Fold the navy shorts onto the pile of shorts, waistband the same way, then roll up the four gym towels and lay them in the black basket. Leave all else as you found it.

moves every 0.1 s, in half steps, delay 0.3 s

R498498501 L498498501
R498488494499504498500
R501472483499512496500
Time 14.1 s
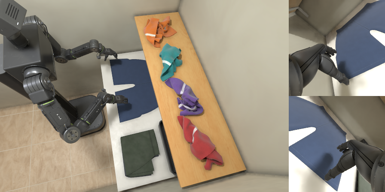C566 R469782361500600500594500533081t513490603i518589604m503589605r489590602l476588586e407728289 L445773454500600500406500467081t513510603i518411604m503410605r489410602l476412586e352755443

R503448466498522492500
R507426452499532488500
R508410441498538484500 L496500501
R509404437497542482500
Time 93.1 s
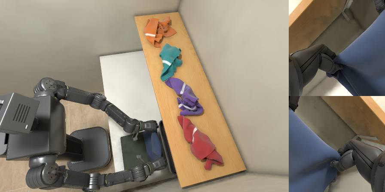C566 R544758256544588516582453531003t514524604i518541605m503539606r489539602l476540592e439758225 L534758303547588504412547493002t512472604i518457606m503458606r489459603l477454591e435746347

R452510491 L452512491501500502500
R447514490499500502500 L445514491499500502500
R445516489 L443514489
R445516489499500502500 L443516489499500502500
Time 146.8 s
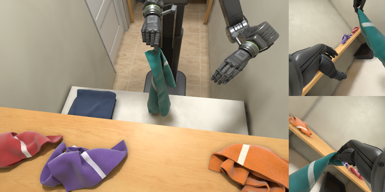C562 R499611354496581442495442419000t514545603i513555605m505538553r492536547l482535543e436554412 L556632337453582467560557556062t512498604i517423606m504423605r490423602l477422591e604656420

hold
R498498501500496500500e498494504
R498500501501490502500e493490510
R498500497503482500500
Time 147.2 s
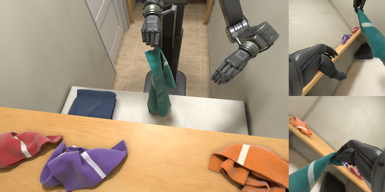C562 R499611354496581442495442419000t514545603i513555605m505538553r492536547l482535543e436554412 L556632337453582467560557556062t512498604i517423606m504423605r490423602l477422591e604656420

R498500497504476502500
R496500495504472502500
R495500494504470502500e462508519
R496502495504470502500e462508519
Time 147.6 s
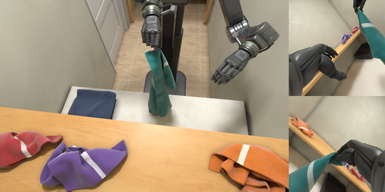C562 R499611353498581442499442419000t514545603i513555605m505538553r492536547l482535543e435553413 L557632337453582467560557556062t512498604i517423606m504423605r490423602l477422591e604656420

R498500494504470502500
R498502494504470502500
R498500494504470502500
R498502494504470502500
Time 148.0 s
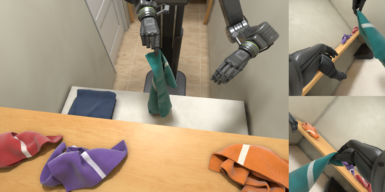C562 R499612352506583444512444418000t514545603i513555605m505538553r492536547l482535543e429554416 L556632337453582467560557556062t512498604i517423606m504423605r490423602l477422591e604656420

R498500494504470502500
R497502492504470502500e475508514
R497500492504470502500e480506513
R497500492504470502500e483504510
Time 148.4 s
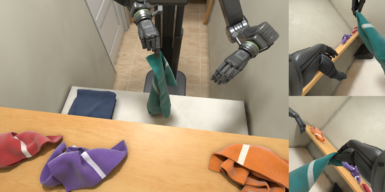C562 R500612351514584448527446420000t514545603i513555605m505538553r492536547l482535543e423556419 L556632337453582467560557556062t512498604i517423606m504423605r490423602l477422591e604656420

R498500494504470502500e486506508
R498502494504470502500
R498500494504470502500
R497500492504470502500
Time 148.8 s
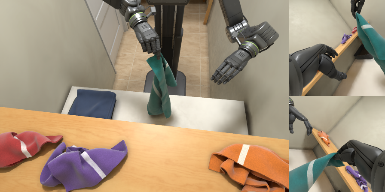C562 R500613349521586453540449424000t514545603i513555605m505538553r492536547l482535543e420557421 L556632337453582467560557556062t512498604i517423606m504423605r490423602l477422591e604656420

R497500492504470502500
R500500493504470502500
R500500493504470502500
R500500493504470502500
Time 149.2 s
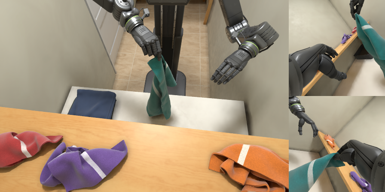C562 R500613348527587459553451431000t514545603i513555605m505538553r492536547l482535543e419558422 L556632337453582467560557556062t512498604i517423606m504423605r490423602l477422591e604656420

R500502493504470502500
R500502493504470502500
R500502493504470502500
R500502493504472502500e513512480
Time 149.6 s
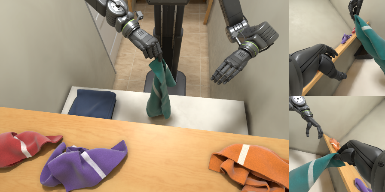C562 R500614346532589466565454440000t513545603i513555605m505538553r492536547l482535543e420557422 L556632337453582466560557556062t512498604i517423606m504423605r490423602l477422591e604656420

R500502493504472502500
R500500493504474502500
R498500494504476502500
R499500496503480500500
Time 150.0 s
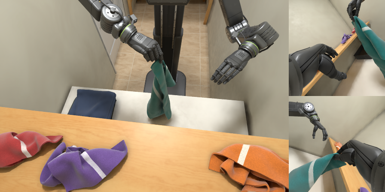C562 R500614345536590474575456450000t513545603i513555605m505538553r492536547l482535543e422557419 L556632337453582466560557556062t512498604i517423606m504423605r490423602l477422591e604656420

R499500498501484502500
hold
R498498501500496500500
hold
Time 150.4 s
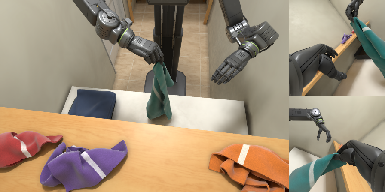C562 R500615344538591482581458460000t513545603i513555605m505538553r492536547l482535543e424559416 L556632337453582466560557556062t512498604i517423606m504423605r490423602l477422591e604656420

hold
hold
hold
hold
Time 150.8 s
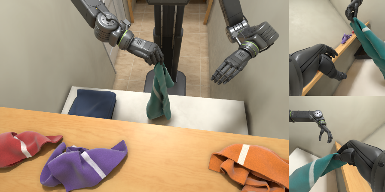C562 R500615343539591483583458463000t513545603i513555605m505538553r492536547l482535543e425560416 L556632337453582467560557556062t512498604i517423606m504423605r490423602l477422591e604656420

hold
hold
hold
hold
